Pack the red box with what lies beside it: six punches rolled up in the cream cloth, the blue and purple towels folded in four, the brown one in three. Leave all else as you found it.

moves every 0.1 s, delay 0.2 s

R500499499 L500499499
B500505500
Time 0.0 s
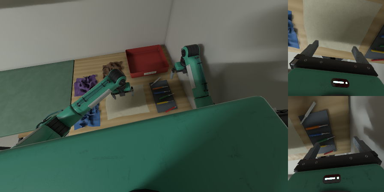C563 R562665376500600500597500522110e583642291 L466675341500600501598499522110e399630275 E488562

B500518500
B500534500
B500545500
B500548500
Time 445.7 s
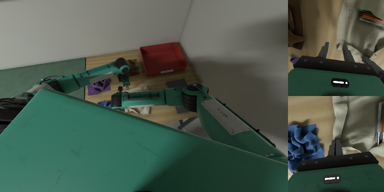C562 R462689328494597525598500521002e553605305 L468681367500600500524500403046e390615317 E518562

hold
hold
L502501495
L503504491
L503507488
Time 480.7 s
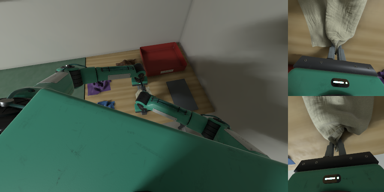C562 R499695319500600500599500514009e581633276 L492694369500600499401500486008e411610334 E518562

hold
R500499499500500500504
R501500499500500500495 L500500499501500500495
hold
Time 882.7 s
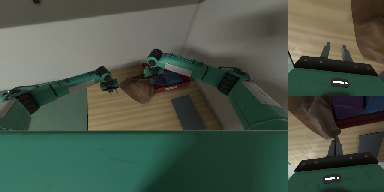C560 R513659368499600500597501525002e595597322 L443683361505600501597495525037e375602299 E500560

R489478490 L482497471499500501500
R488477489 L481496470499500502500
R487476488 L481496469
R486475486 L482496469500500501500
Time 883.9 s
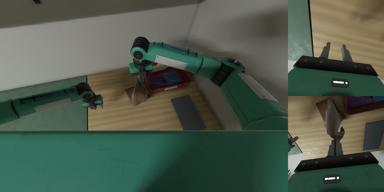C560 R494632351499600501597500525002e585590329 L423679329501600500597499525037e354591276 E500560

R484491481e486490506
R485493482e488484508
R487495483e488488506
R489496485
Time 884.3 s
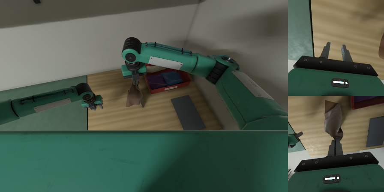C560 R487628343499600501597500525002e579588331 L423679329500600500597500525037e353591276 E500560

R491497488
R496498492
R500499497
hold
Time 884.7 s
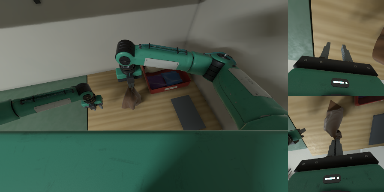C560 R482627338499600501597500525002e575586333 L423679329500600500597500525037e353591276 E500560

hold
hold
hold
hold
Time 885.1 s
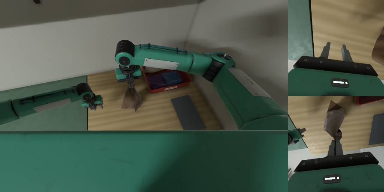C560 R482627338499600500597501525002e574586333 L423679329500600500597500525037e353591276 E500560

hold
hold
hold
hold
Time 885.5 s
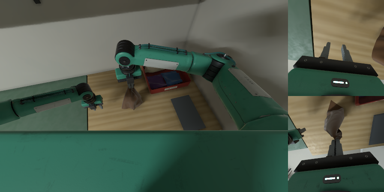C560 R482627338499600500597501525002e574586333 L423679329500600500597500525037e353591276 E500560

hold
hold
hold
hold
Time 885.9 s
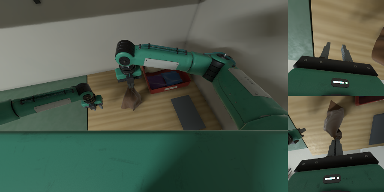C560 R482627338499600500597501525002e574586333 L423679329500600500597500525037e353591276 E500560

hold
hold
hold
hold
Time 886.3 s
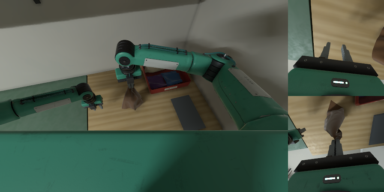C560 R482627338499600500597501525002e574586333 L423679329500600500597500525037e353591276 E500560

hold
hold
hold
hold
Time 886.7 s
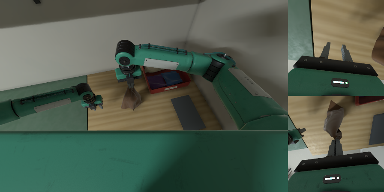C560 R482627338499600500597501525002e574586333 L423679329500600500597500525037e353591276 E500560

hold
hold
hold
hold
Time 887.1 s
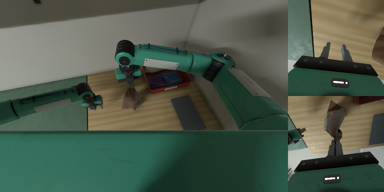C560 R482627338499600500597501525002e574586333 L423679329500600500597500525037e353591276 E500560

hold
hold
hold
hold
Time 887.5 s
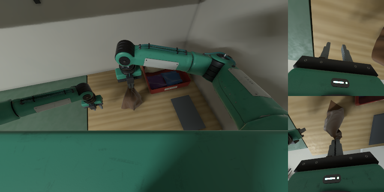C560 R482627338499600500597501525002e574586333 L423679329500600500597500525037e353591276 E500560

hold
hold
hold
hold
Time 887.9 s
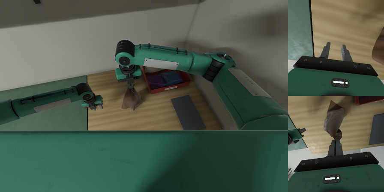C560 R482627338499600500597501525002e574586333 L423679329500600500597500525037e353591276 E500560

hold
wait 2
R505503496
R510508494
R514512493 L501499499
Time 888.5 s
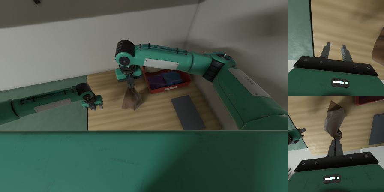C560 R482627338499600500597501525002e574586333 L423679329500600500597500525037e353591276 E500560

R515513493
R516515492
R517516491
R519518491
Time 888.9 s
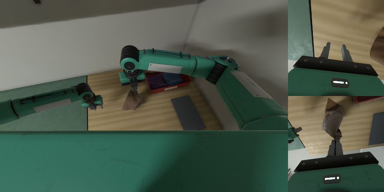C560 R487632335499600500597501525002e579589331 L423679329500600500597500525037e353591276 E500560

R519520491
R520522490
R520522491 L501499500
R519524491 L503499506
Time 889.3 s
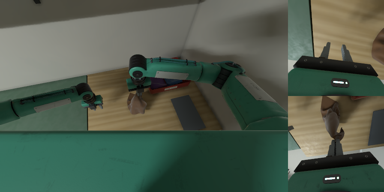C560 R494640332499600500597501525002e587593327 L423680329500600500597500525037e353591276 E500560

R518525492 L506498514
R518526492e516508490 L509497520
R517526493e515507490 L512497524
R516527493 L515498528
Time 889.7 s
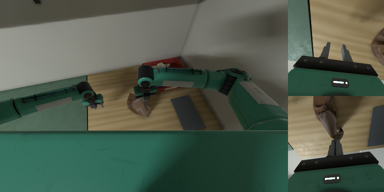C560 R502650329499600500597501525002e595598323 L424679332500600500597500525037e355592278 E500560

R514527493 L517498529
R513527494 L521499529
R511526496 L524500530
R510525496 L527501530
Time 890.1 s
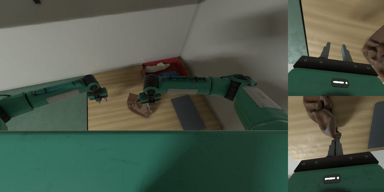C560 R508662326499600500597501525002e601602318 L429679344500600500597500525037e361596286 E500560

R508523497 L529502529e530508529
R506522497 L531502526
R505521497 L531503523
R503518498 L531503520
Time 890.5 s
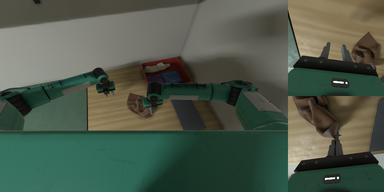C560 R512673325499600500597501525002e604606313 L440680357500600500597500525037e372600297 E500560

R502515499e498503499 L530503518
R501508499 L528503516
R501502499 L526504513
L522503510
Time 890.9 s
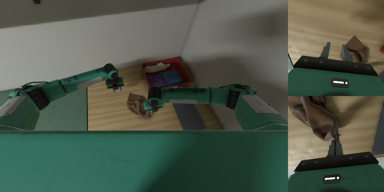C560 R513682324499600500597501525002e604609311 L453681366500600500597500525037e384604306 E500560

L517502507
L509500504
hold
L500499499
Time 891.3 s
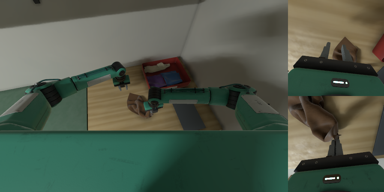C560 R513682324499600500597501525002e604608311 L462683371500600500597500525037e394606311 E500560

hold
hold
hold
hold
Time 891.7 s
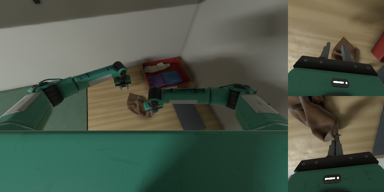C560 R513682324499600500597501525002e604608311 L463683372500600500597500525037e395606312 E500560

L499499499
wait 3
L504501498500502500500
L508503498500505500500
L511505498500508500500
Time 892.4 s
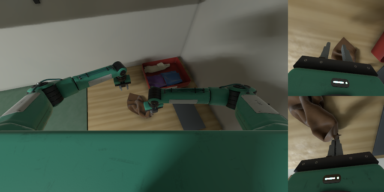C560 R513682324499600500597501525002e604608311 L463683372500600500597500525037e394606311 E500560

L513507498500510500500
L515509498500511500500e514501506
L515510497500511500503
L515512497500512500500
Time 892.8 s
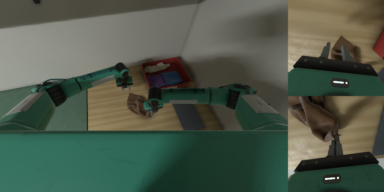C560 R513682324499600500597501525002e604608311 L467686371500600500599500514037e398607313 E500560

L513515497500513500500
L512516498500513500500
L509515498500512500500
L507515498501511500500
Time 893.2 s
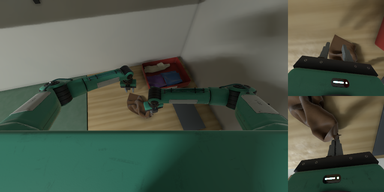C560 R513682324499600500597501525002e604608311 L473691370500600500600500496040e404608314 E500560

L504515498501510500500
L503512499500509500500
L502509499500507500500
hold
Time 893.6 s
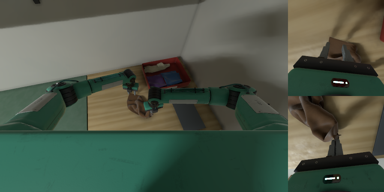C560 R513682324499600500597501525002e604608311 L476698370500600500598500480040e408611314 E500560

L500501499
hold
hold
L500501499
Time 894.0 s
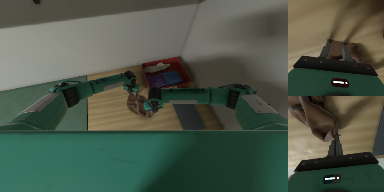C560 R513682324499600500597501525002e604608311 L477701370500600500596500473040e410612314 E500560

L500502499
L500502499
L500502499
hold
hold
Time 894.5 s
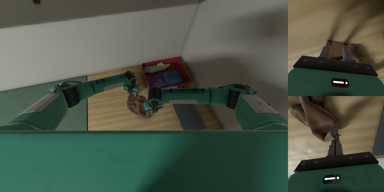C560 R513682324499600500597501525002e604608311 L477702370500600500596500474040e410612314 E500560

hold
L500500499
L499501499
L500502498
L500503499
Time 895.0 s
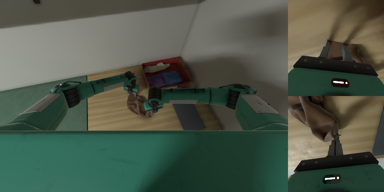C560 R513682324499600500597501525002e604608311 L477703370500600500596500474040e411612314 E500560

hold
hold
L499502499500500500494
hold
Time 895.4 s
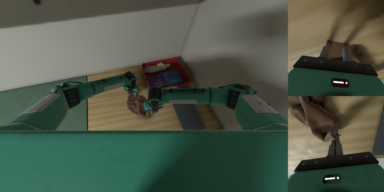C560 R513682324499600500597501525002e604608312 L477703371500600500596500474040e411613315 E500560

hold
hold
hold
hold
hold
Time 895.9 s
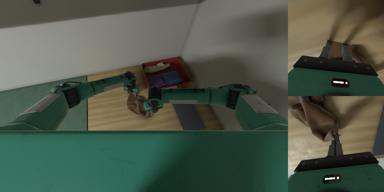C560 R513682324499600500597501525002e604608312 L477703371500600500596500474034e411613314 E500560

hold
L499503498500500500494
hold
L499502498
hold
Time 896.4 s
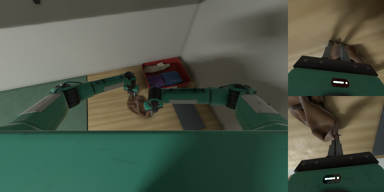C560 R513682324499600500597501525002e604608312 L477703370500600500596500473028e410613314 E500560

L499502499500500501495
hold
hold
hold
L499503498500500500494
